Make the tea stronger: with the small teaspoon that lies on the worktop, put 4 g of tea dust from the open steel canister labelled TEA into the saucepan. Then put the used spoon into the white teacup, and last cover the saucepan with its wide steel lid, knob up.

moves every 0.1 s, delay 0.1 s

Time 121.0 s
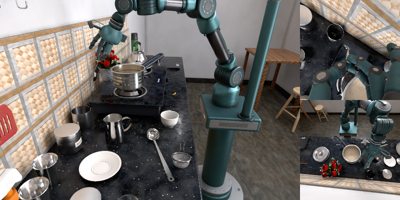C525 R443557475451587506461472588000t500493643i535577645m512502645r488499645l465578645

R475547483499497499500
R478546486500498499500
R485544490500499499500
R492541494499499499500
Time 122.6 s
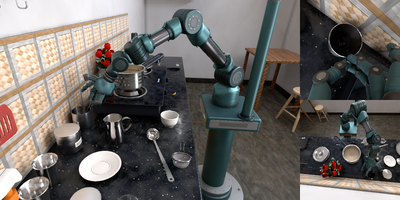C525 R431607466438578505462464585000t500493643i535577645m512502645r488499645l465578645

R495507495502500511500
R496507493502500510500
R499505493501500511500
R503504494501500512500
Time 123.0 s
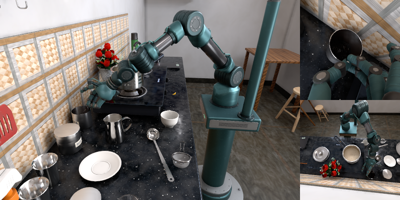C525 R429610464426567507469456584000t500493643i535577645m512502645r488499645l465578645

R506502495502500513500
R508501495502500513500
R509500496502500514500
R509498497502500514500
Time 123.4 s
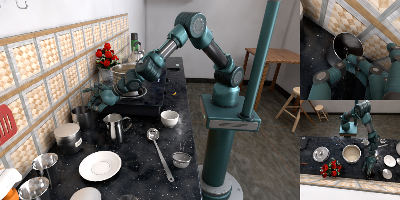C525 R431610462415552508477450583000t500493643i535577645m512502645r488499645l465578645

R509498498502500514500
R509496499502500513500
R508495499502500513500
R508492499502500513500
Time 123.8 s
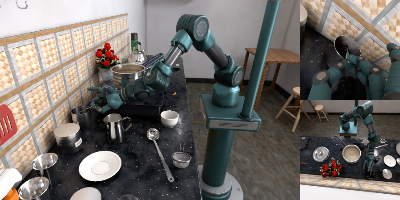C525 R435608461406534509487444582000t500493643i535577645m512502645r488499645l465578645

R509486498502500512500
R509480498501501510500
R509473499501501507500
R510468501501500504500
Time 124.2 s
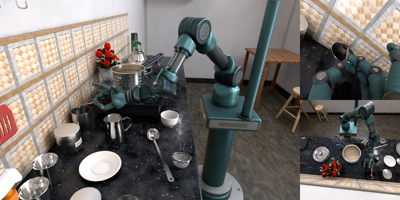C525 R438603461402520510496441581000t500493643i535577645m512502645r488499645l465578645

R514463506500501502500
R519462510500502501500
R521461511500502501500
R521461512500502501500
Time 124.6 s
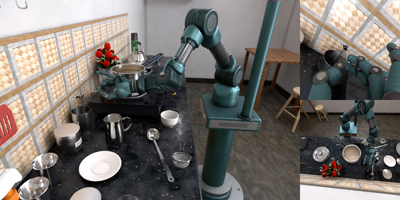C525 R445586463402516511500440580000t500493643i535577645m512502645r488499645l465578645

R522461513500503501500
R523462513
R523466515500503500500
R524470518500503500500
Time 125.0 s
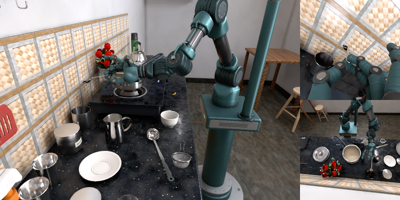C525 R455570469402515514503441580000t500493643i535577645m512502645r488499645l465578645

R525476520500503500500
R527480522500503500500
R529485525500503500500
R530490527500503499500
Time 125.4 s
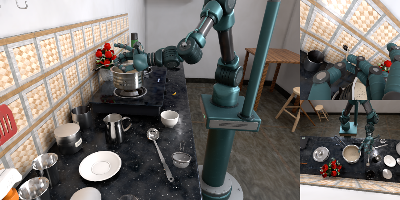C525 R466560478403515518506441580000t500493643i535577645m512502645r488499645l465578645

R531495530500504499500
R532498532500504499500
R532499532500504499500
R533500533500504499500
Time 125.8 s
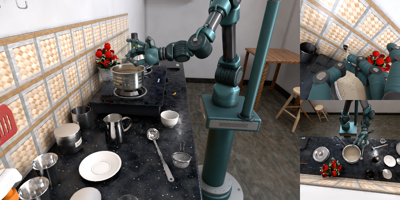C525 R479558491404516523509441580000t500493643i535577645m512502645r488499645l465578645

R532501532500504499500
R532500532499503498500
R526497530498501493500
R520495527497499487500
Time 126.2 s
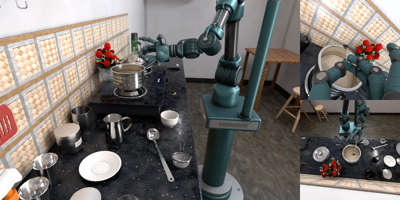C525 R493558504405519526510441580000t500493643i535577645m512502645r488499645l465578645

R514492523496496482500
R510490520495494479500
R505488518494493477500
R501488515494492477500
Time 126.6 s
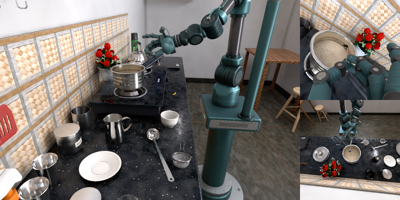C525 R499556514412544519491446584000t500493643i535577645m512502645r488499645l465578645

R496487512495492477500
R490488510497492477500
R485488508497492476500
R483489508497492477500
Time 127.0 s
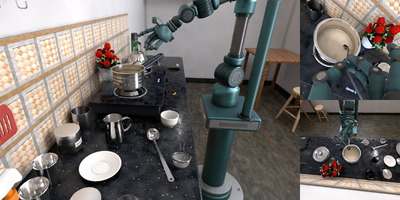C525 R497551518428569508468457584000t500493643i535577645m512502645r488499645l465578645

R484490507498493479500
R486492506498494482500
R490494504499496487500
R494497503499498492500
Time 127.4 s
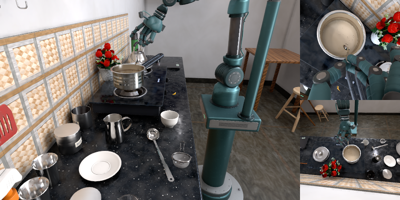C525 R490547521454589499447474581000t500493643i535577645m512502645r488499645l465578645

R498499501
R499500500500500499500
hold
hold
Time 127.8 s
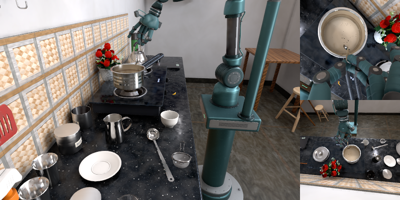C525 R489546522458591498445477580000t500493643i535577645m512502645r488499645l465578645

hold
hold
hold
hold
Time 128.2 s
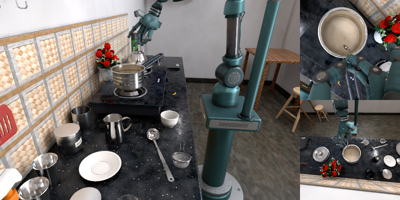C525 R489546521458591498445476580000t500493643i535577645m512502645r488499645l465578645

hold
hold
hold
hold
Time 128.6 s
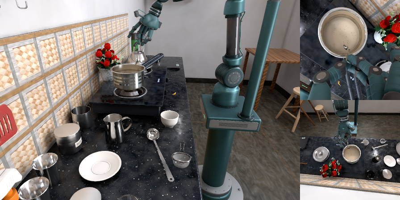C525 R489546521458591498445476580000t500493643i535577645m512502645r488499645l465578645

hold
hold
hold
hold
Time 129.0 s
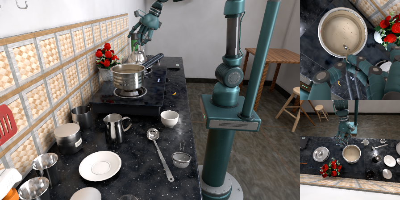C525 R489546521458591498445476580000t500493643i535577645m512502645r488499645l465578645

hold
hold
hold
hold
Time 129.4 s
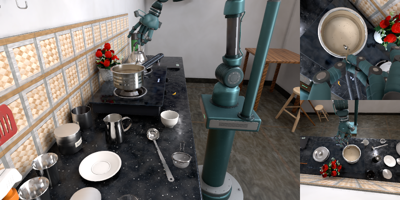C525 R489546521458591498445476580000t500493643i535577645m512502645r488499645l465578645

hold
hold
hold
hold
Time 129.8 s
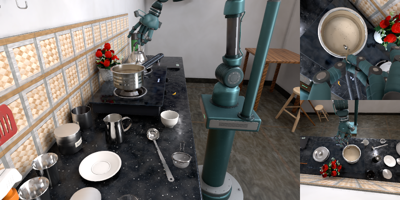C525 R489546521458591498445476580000t500493643i535577645m512502645r488499645l465578645

hold
hold
hold
hold
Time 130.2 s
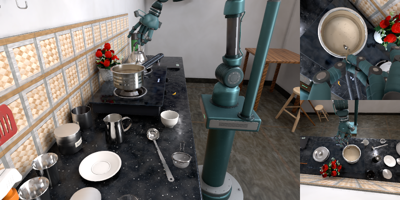C525 R489546521458591498445476580000t500493643i535577645m512502645r488499645l465578645

hold
hold
hold
hold
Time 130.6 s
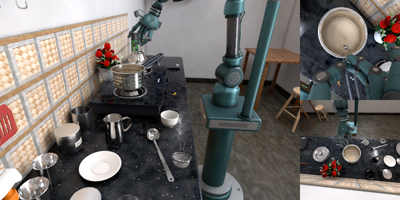C525 R489546521458591498445476580000t500493643i535577645m512502645r488499645l465578645

hold
hold
hold
hold
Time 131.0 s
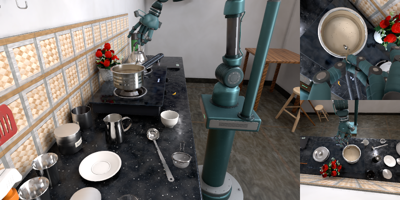C525 R489546521458591498445476580000t500493643i535577645m512502645r488499645l465578645

hold
R500500500500499499500
R498497496500498499500
R496493490499496498500
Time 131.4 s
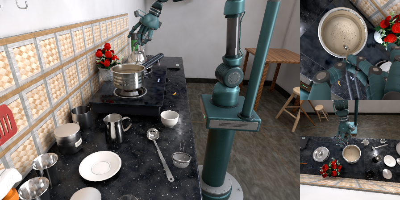C525 R489546521459591498444477580000t500493643i535577645m512502645r488499645l465578645

R492486480499493496500
R490481472500488494500
R495485464502480494500
R503493460503473495500
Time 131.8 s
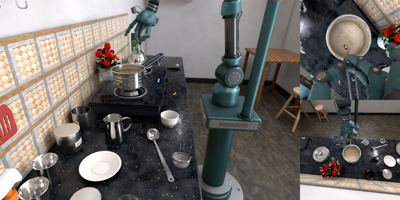C525 R487541514464593493436480574000t500493643i535577645m512502645r488499645l465578645

R515506462503468497500
R524519466502466498500
R531524467500464500500
R533527467498465500500
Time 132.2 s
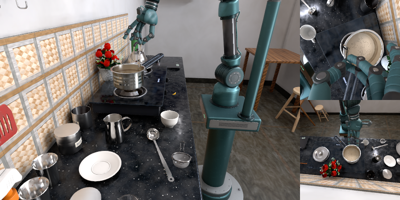C525 R492543498474595484410481538000t500493643i535577645m512502645r488499645l465578645

R534530469496467500500
R534535472495469500500
R532539476493472501500
R529544479491475501500
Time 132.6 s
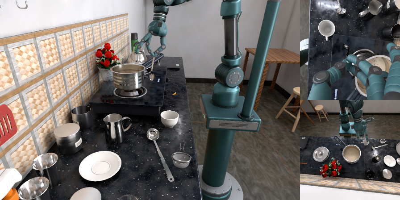C525 R506555485484594471402481493000t500493643i535577645m512502645r488499645l465578645

R526548484490480502500
R524549488489484502500
R523544491489487503500
R520537493491490503500
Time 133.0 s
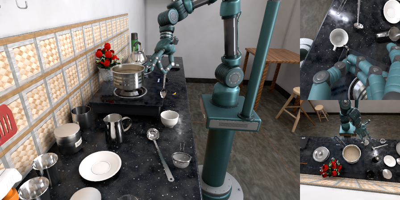C525 R519577476494588453410474464000t500493643i535577645m512502645r488499645l465578645

R515526495494494502500
R510517497496497501500
R506507499498499501500
R502502500
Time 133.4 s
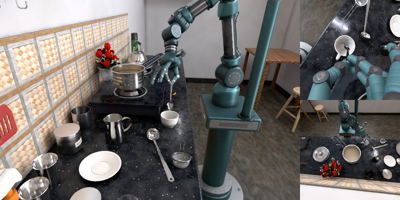C525 R524586474495583445414468460000t500493643i535577645m512502645r488499645l465578645

hold
hold
R500503500499500500500
R500507500
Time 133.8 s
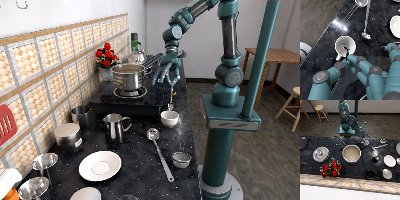C525 R525587474495583445414468460000t500493643i535577645m512502645r488499645l465578645

R499514501499500500500
R499519501498500500500
R499523501497500500500
R499522501497500501500
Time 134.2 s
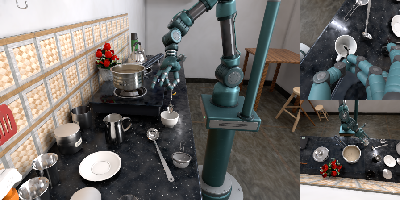C525 R524593474495582442415466460000t500493643i535577645m512502645r488499645l465578645

R499521502497500501500
R500518502496500501500
R500514502496500500500
R500511502496500500500
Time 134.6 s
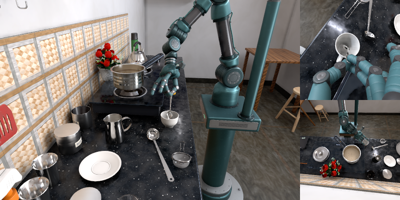C525 R524601475494578438415463462000t500493643i535577645m512502645r488499645l465578645

R500511502495500501500
R500511502495500501500
R501509502496500501500
R500507502497500500500
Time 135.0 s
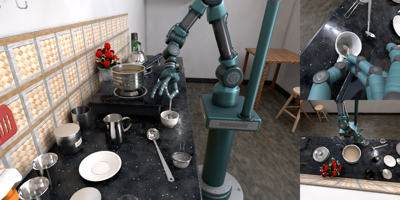C525 R524606475493574433415460465000t500493643i535577645m512502645r488499645l465578645

R500505501498500500500
R500504500t500512495m500488494r500491496
R500502500499500500500t500504498m500496498r500497498
Rt500499500m500501500r500500499
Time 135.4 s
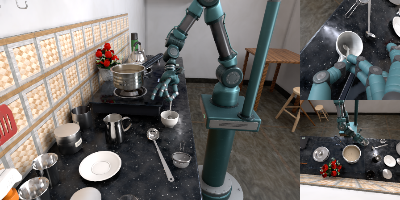C525 R524608476493572431415459466000t500493643i535577645m512503646r488500645l465578645

Rr500501500
Rt500499500
Rm500500499r500501500
Rt500497500m500502499r500503500
